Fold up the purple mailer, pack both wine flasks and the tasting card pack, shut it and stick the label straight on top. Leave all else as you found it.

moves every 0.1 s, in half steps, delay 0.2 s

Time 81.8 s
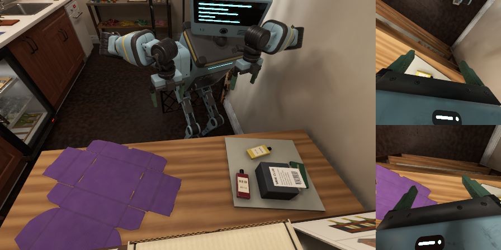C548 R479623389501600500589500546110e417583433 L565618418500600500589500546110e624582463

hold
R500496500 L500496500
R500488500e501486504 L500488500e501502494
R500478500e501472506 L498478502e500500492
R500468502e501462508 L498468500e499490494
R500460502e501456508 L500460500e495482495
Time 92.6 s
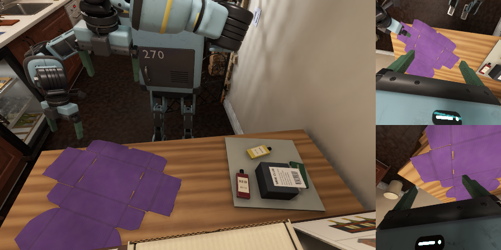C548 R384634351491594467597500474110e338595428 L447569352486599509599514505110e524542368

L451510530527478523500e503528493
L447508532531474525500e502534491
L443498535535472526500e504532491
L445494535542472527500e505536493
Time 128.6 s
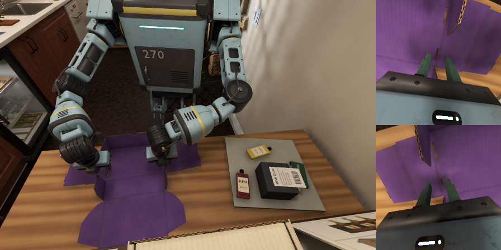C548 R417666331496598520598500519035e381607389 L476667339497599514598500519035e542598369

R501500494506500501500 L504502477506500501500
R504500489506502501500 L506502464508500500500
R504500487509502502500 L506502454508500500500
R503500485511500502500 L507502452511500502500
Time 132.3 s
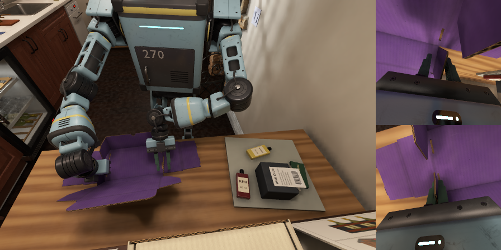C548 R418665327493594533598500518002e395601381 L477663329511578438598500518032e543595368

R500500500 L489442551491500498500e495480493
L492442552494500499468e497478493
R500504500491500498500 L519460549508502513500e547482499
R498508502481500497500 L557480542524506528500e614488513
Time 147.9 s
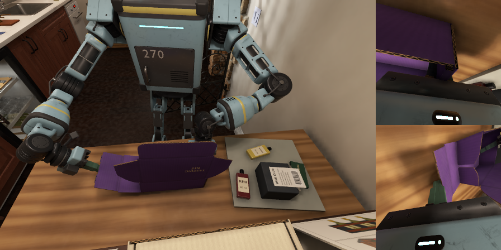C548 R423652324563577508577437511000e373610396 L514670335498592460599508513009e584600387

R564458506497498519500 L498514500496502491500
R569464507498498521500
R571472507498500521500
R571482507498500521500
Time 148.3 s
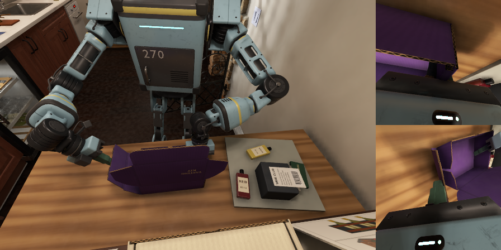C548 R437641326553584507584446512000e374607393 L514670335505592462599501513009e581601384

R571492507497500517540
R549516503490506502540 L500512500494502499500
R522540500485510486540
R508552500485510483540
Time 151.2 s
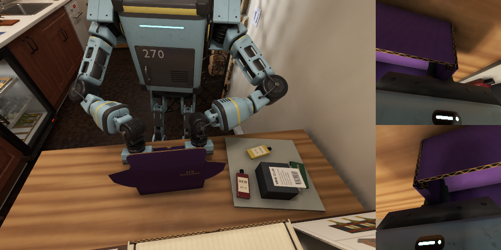C548 R457668325507591459599499515010e389617394 L513670335505593463599500514010e579601384

hold
R485546495
hold
hold
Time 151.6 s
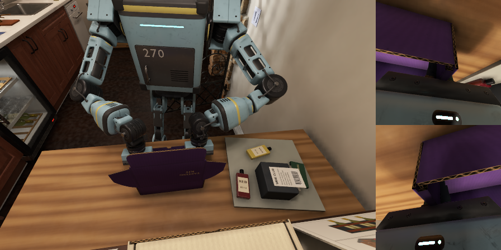C548 R457669325507592461599499515010e390617393 L513670335505593463599500514010e579601384

R486526492496502503490 L506518501494502499490
R486510492496502503520 L506506501494502499521
R486506492 L506504501
L504504501
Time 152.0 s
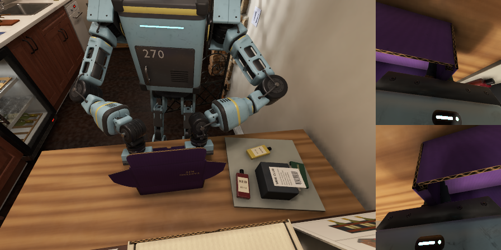C548 R457669326507592462599499515009e390617393 L513670335505593463599500514009e579601384

L504506499494502499500
R491506498 L500504502e504494501
R493486505504498499500e487488496 L500482510502502502500
R493462516510498500500e486478490 L497458519509500502500
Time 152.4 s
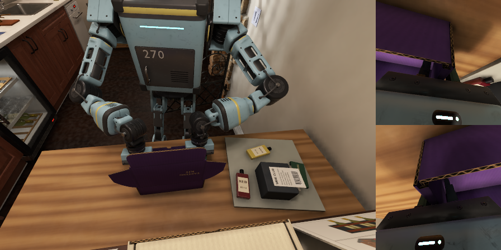C548 R456668325505592460599501514030e390618393 L514670335505592461599500513031e580601384

R498442521512500500500e490474488 L496442521511498502500
R500446524516500501500 L499444525513498502500
R501450514527500501500 L503436514510500500500
R500442502535496504500 L507430503506502499540
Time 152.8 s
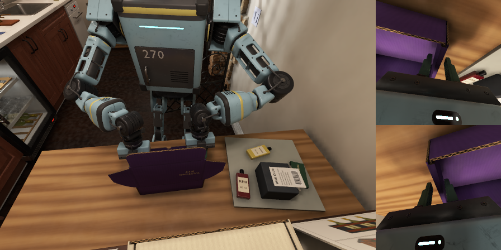C548 R454659328504594467599501514030e387614391 L514659338504594467599500514031e582596383

R489424496535480502500 L520448498506504499500
R476410492524460498511 L540472495508506500500
R463412489505444493500 L573488488514512499500
R457424488488436488500 L602496479520518498500e556466538
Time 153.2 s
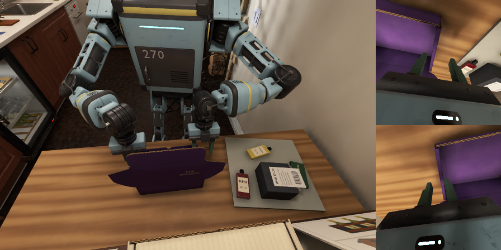C548 R452643329504599489597499525030e391605384 L517646339504596472599500512062e585590382

R457432486479432484500 L611502461526522499500
R460438481478432482500 L605508444529524501500
R469454475480438481500 L596524435524522500500
R480472469484442479500 L585536433520518498500
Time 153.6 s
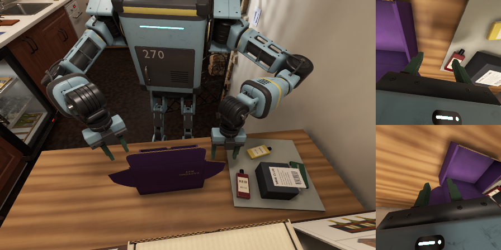C548 R443626326519597484573496568041e379597385 L538645332501599487600499498071e595584389

R488486459487442474500 L567542447514512499500
R495496450491440471500 L546540463506506499500
R499506451491446473500 L523526481
R504510455494456477500
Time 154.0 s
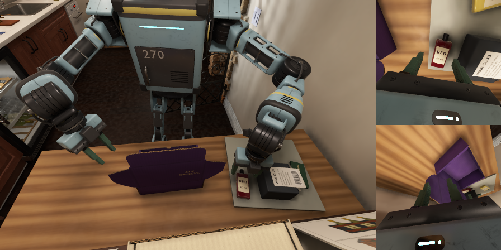C548 R439620318542590488535496594041e373594387 L556651320499600500599501487071e593584387

R502510457494460479500 L500504500500500500500
R504508465495464483500
R501510471495472487500
R500508478496478489500
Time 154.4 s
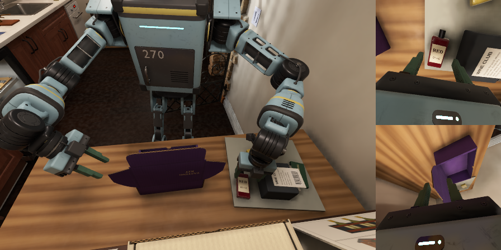C548 R440621308559581502501497600041e383591381 L557653318500600500599500486071e591585386

R500506488499488494500
hold
R498502500500500500500
hold
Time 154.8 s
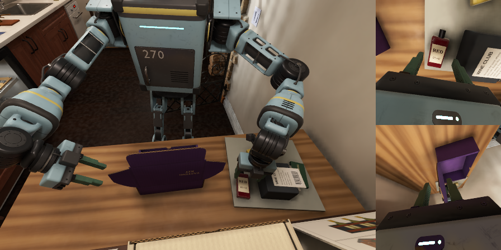C548 R440622304564577510487499599041e394584376 L557654318500600500599500486071e591586386

hold
hold
L500502502
R500502500
hold
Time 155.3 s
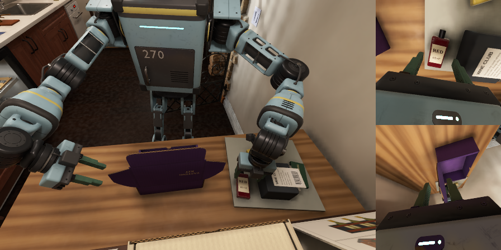C548 R440622304564577509487499599041e394584376 L557654318500600500599500486071e591586386

hold
L499526496
L497552494500502500500
L495562497
L498556498e484518493
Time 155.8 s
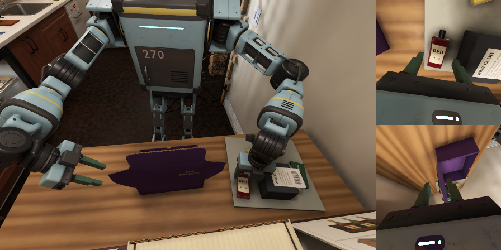C548 R440622304564577509487499599041e394584376 L557656318500600500599500486071e591587386

L500542500
L500524500
L500510500
hold
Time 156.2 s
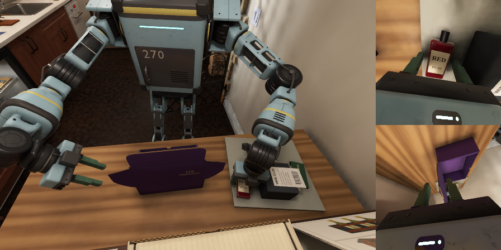C548 R440622304564577509487499599041e394584376 L557668317500600500599500485071e587591384

hold
L500500500500500500476
hold
hold
hold
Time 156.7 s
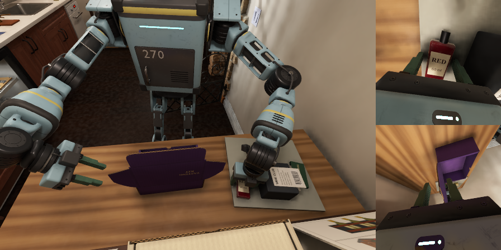C548 R440622304564577509487499599041e394584376 L557669317500600500599500485070e587592384

hold
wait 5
L498478502
L497452505
L487424519500498500500
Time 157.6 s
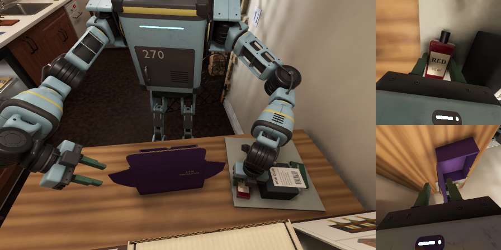C548 R440622304564577510487499599041e394584376 L557669317500600500599500485050e587592384

L475412539502496500500
L464414558500494500500
L452430572500492500500e530470521
L444458582502492500500e521482516
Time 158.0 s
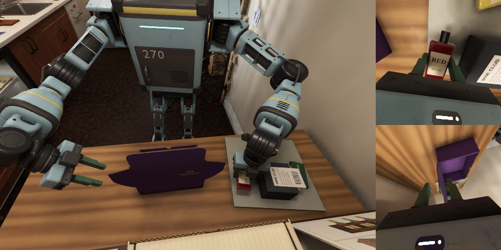C548 R440622304564577510487499599041e394584376 L554654322500600500599500487050e592586387

L436482583502492500500e510496510
L428498562502492500500e491506494
L423500533500492500500e471510473
L407500503500492502500
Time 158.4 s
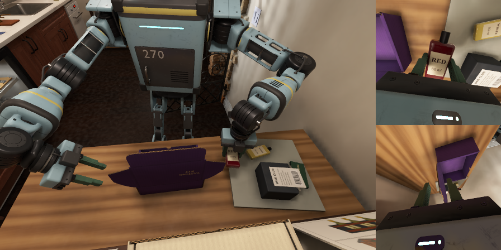C548 R440623304564576510487499599041e394584376 L541644339500600500600500493050e597582391

L393500481500490502500
L387498470500490500500
L388500468500492500500
L389500470500492500500e401506449
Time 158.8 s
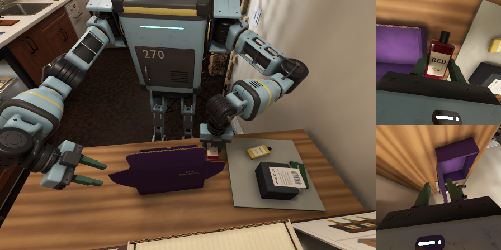C548 R440623304564577510487499599041e394584376 L521644341500600500600500499050e586585382

L387500470500490500500e396500454
L386500468498490500500
L389500470498492500500
L399504472498492502500
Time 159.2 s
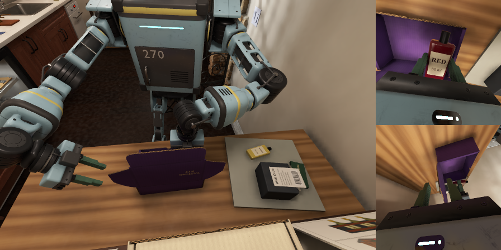C548 R440622304564577510487499599041e394584376 L497644334500600501600500507050e564587370

L412512476498492502500
L438526483
L461542489500498500500
L482572493
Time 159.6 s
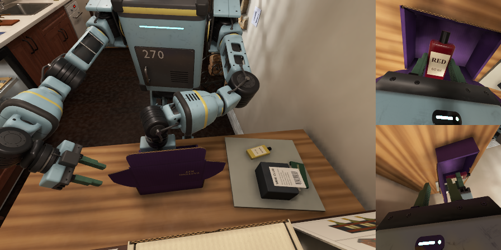C548 R440622304564577510487499599041e394584376 L474645328500600500599500513050e541588366

L493594497e476536513
L498586500
L500564500
L500544500
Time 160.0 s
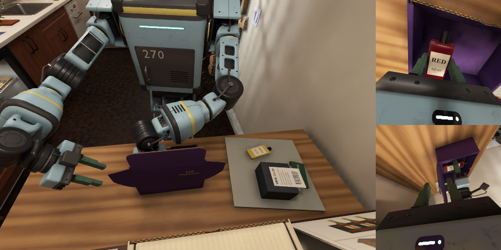C548 R440623304564577510487499599041e394584376 L469660326500600501599500514050e532594368

L500526500
L500510500
L500504500500498500510
L500500500500498500508
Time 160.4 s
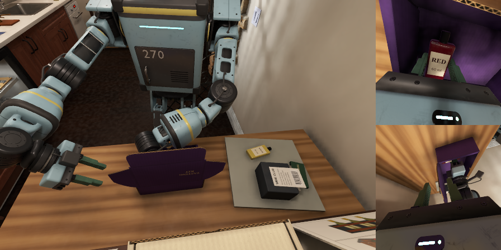C548 R440622304564577509487499599041e394584376 L468670326500600500599500514050e529599370

L500500500500500500500
hold
hold
hold
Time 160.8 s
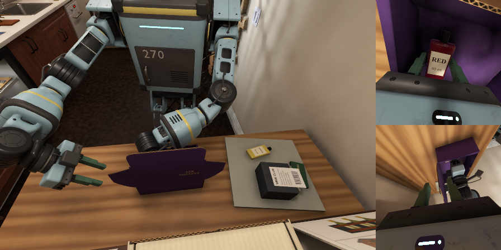C548 R440622304564577510487499599041e394584376 L468671326500600500599500515058e529599370

hold
hold
hold
L500498500
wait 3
L500470500
L502438500
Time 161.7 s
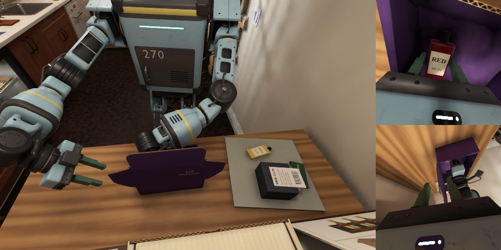C548 R440623304564577510487499599041e394584376 L468671326500600500599500515058e529599370

L504410499500498500500
L509400502500496500500e529452482
L522418506500490500500e536458485
L538450509502478500512
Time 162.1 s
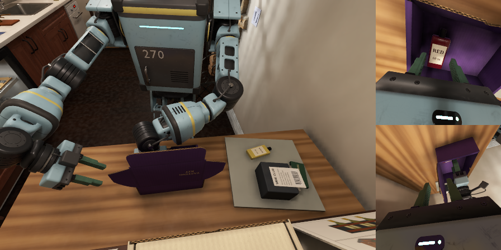C548 R440622304564577510487499599041e394584376 L469656326500600500599500516058e532594368

L568474516502460500500
L596488525500446500500
L613496530500436500500
L620498530500430500500e616504533
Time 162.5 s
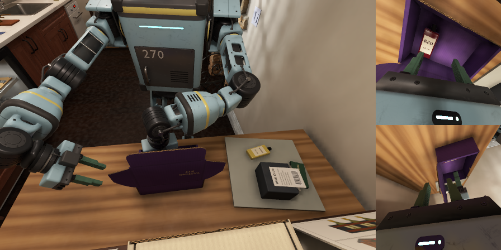C548 R440623304564576510487499599041e394584376 L480645329500600500593500538070e544588366

L622500532502430500500e614500542
L622500532502430500500e607500551
L622502532502428498500e602500558
L622502532500430498500e598494565
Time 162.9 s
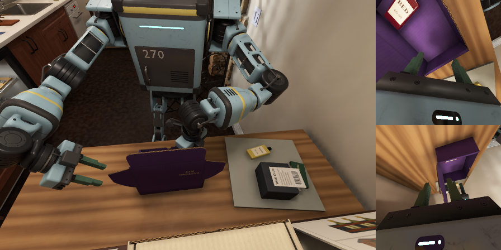C548 R440622304564576510487499599041e394584376 L507645336499600500562500579070e570590374

L622504532500434500500e593490570
L620502530500438500500e585482576
L620512532502450500500
L620516530502462500500
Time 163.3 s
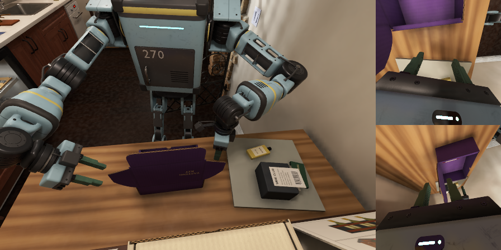C548 R440623304564577509487499599041e394584376 L534645343500600499514501599070e592589388

L620522532502470500500
L620522530500474500500
L620522530500474500500
L613522530500476500500
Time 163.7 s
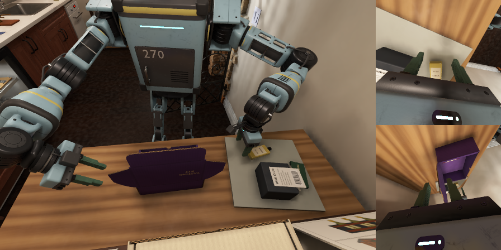C548 R440623304564577510487499599041e394584376 L560649350500600500485500599070e608584406

L594518525500480500500
L565512518500486500500
L534506510500492498500
L511502502
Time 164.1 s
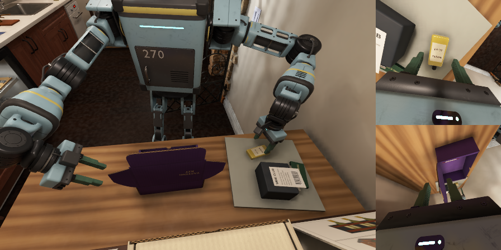C548 R440622304564577509487499599041e394584376 L583653356499600500468500595070e616578421

hold
hold
L498526500
L498550502500502500500
L498560502
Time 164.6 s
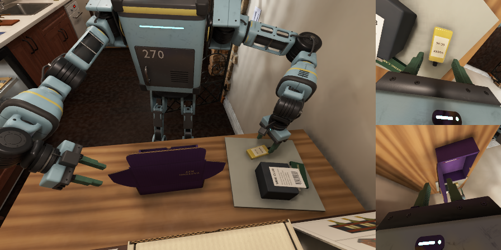C548 R440623304564577510487499599041e394584376 L586654357500600500466500594070e617576423

L498556500
L498540500
L500524500
hold
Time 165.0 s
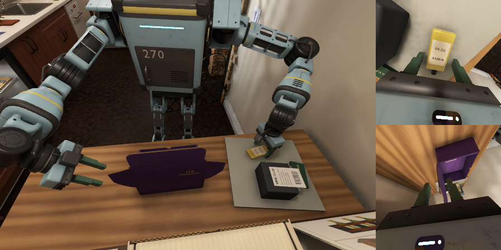C548 R440623304564577510487499599041e394584376 L585666357500600500467500595070e615581421

Le499496494
L500500500500500500476
hold
hold
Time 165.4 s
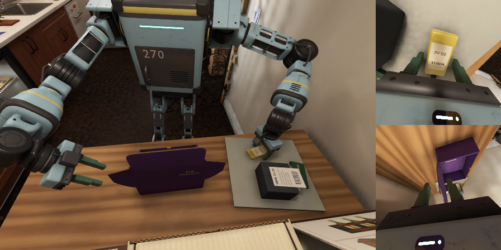C548 R440622304564577510487499599041e394584376 L585669357500600500467500595070e615582420

hold
hold
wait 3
L500482500
L496462499500502500500
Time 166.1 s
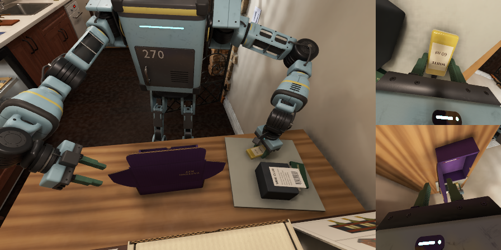C548 R440622304564577510487499599041e394584376 L585669357500600500467500595050e615581420

L478450492500512500500
L455448486500524500500
L423448478500538500500
L399446470500550502500
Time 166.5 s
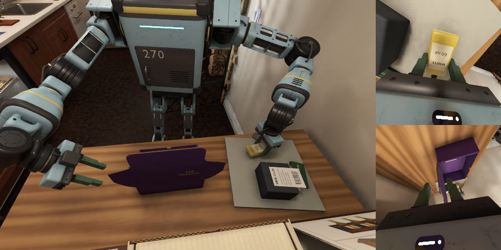C548 R440622304564577509487499599041e394584376 L582660356500600500473500596050e615580421

L392446467502554500500
L390448468500554500500e459514424
L386460468500556500500e450512420
L384472467500558500500
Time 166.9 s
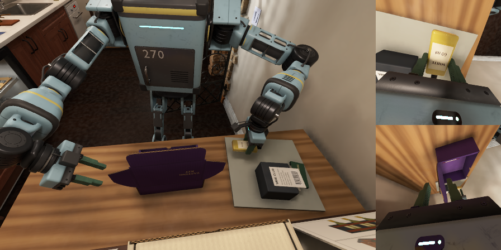C548 R440623304564577510487499599041e394584376 L560649350500600500511500599050e610583410

L382484465500560502500
L380496466500560502500
L378500466500560500500
L378498466498560500500e405506428
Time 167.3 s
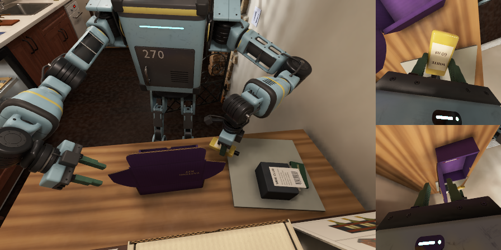C548 R440622304564577510487499599041e394584376 L534644342500600501553500585050e597587392

L380500466498560500500
L380500466500560502500
L384504469500558502500
L393508471498554500500
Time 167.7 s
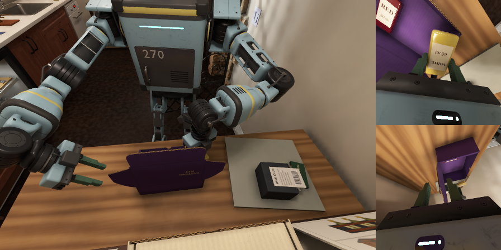C548 R440622304564577509487499599041e394584376 L507644335500600500586500552050e576589376

L421520478498540500500
L453536487500524500500
L476570492500512502500e470524502
L489596496498506502500
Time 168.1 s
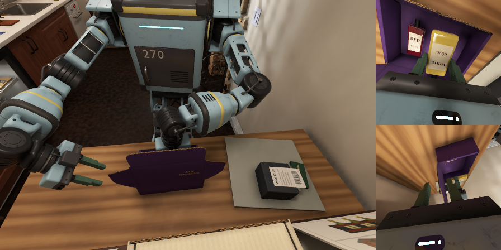C548 R440623304564577510487499599041e394584376 L487647329500600500598500519050e554590368

L496592501
L500570500500500500500
L502544500
L500526502
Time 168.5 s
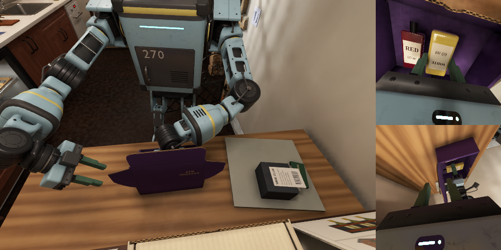C548 R440623304564577510487499599041e394584376 L485666328500600500599500515050e548597370

L500512500
L500504500500500500510
L500500500500500500508
hold
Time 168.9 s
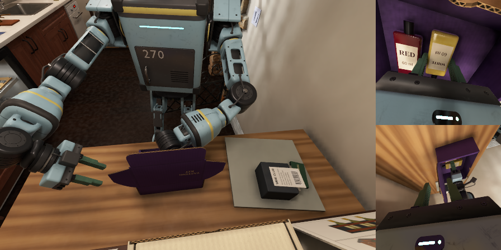C548 R440622304564577509487499599041e394584376 L485671328500600500599500515050e547601371

hold
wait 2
L502472500
L502438500
L502408500e517454485
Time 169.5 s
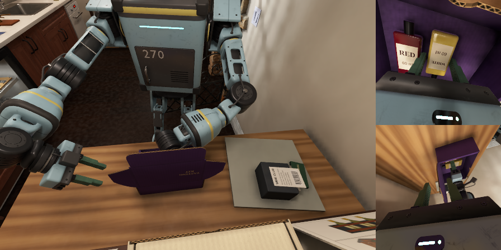C548 R440623304564577510487499599041e394584376 L485671328500600500599500515058e547601371

L504394501500500500517e519446484
L514410499500502500500e524456489
L529438501
L557466501502504500500
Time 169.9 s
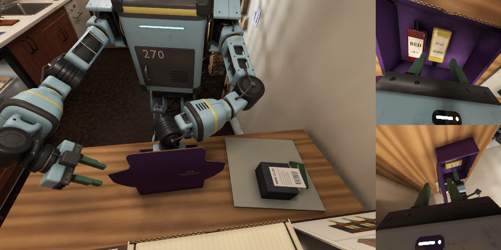C548 R440622304564577509487499599041e394584376 L485652328500600500599500515064e551592368

L582478501500506500500
L604492501500508500500
L616500503500510500500
L623502503502510500500e591486542
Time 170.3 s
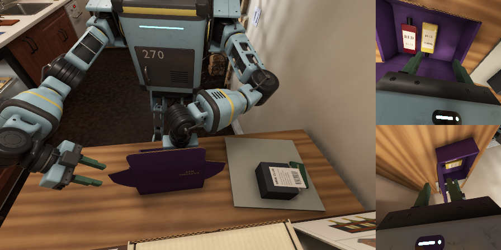C548 R440623304564577510487499599041e394584376 L497643329500600500599500511075e562587370

L623500503502510498500
L622500501500510498500
L623502503500510500500
L623502503502510500500
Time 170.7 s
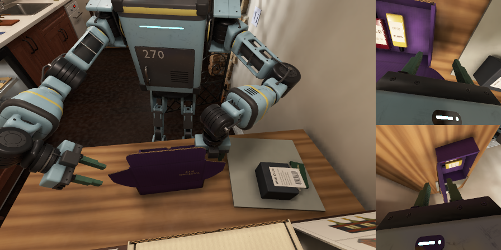C548 R440622304564577509487499599041e394584376 L523642329500600500600500504075e582585379

L620500502502510500500
L620500502500510500500e552478551
L622500501500510500500
L624500501500510500500
